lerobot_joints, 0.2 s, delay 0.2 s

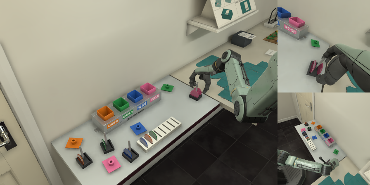R joints 51 20 79 29 -73 -42, 536 -381 58, 3 9 -100, 99 -17 1, 61, tips 19 16 148, 31 97 150, 8 96 150, -13 50 75. Torso joints 775. Base. Camera 34 570 843, 57 -54 -62, -71 -70 -4
{"j1.pos": 51.0, "j2.pos": 19.8, "j3.pos": 78.7, "j4.pos": 28.8, "j5.pos": -73.5, "j6.pos": -41.7, "grip.pos": 53, "thumb_x.pos": 18.7, "thumb_y.pos": 15.9, "thumb_z.pos": 148.4, "index_x.pos": 30.5, "index_y.pos": 97.0, "index_z.pos": 149.7, "middle_x.pos": 8.0, "middle_y.pos": 95.7, "middle_z.pos": 149.6, "ring_x.pos": -13.4, "ring_y.pos": 49.5, "ring_z.pos": 74.6, "t1.pos": 775.3, "forward.pos": 0.0, "left.pos": 0.0, "turn_left.pos": 0.0}

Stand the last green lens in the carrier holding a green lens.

{"j1.pos": 47.8, "j2.pos": 16.3, "j3.pos": 97.2, "j4.pos": 25.6, "j5.pos": -84.9, "j6.pos": -31.8, "grip.pos": 54, "thumb_x.pos": 18.9, "thumb_y.pos": 15.5, "thumb_z.pos": 148.4, "index_x.pos": 30.3, "index_y.pos": 97.2, "index_z.pos": 149.5, "middle_x.pos": 8.0, "middle_y.pos": 97.1, "middle_z.pos": 149.5, "ring_x.pos": -13.4, "ring_y.pos": 48.5, "ring_z.pos": 79.6, "t1.pos": 775.3, "forward.pos": 0.0, "left.pos": 0.0, "turn_left.pos": 0.0}
